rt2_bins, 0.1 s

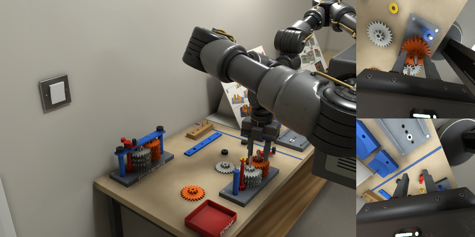R 397 -269 932, 0 0 -100, -94 34 0, 35. L 367 -48 892, 0 0 -100, -99 -17 0, 41. Base. Camera -69 867 1487, 58 -69 -42, -77 -64 -2

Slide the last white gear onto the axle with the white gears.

0 128 128 128 128 128 128 174 128 128 141 128 128 128 160 128 128 128
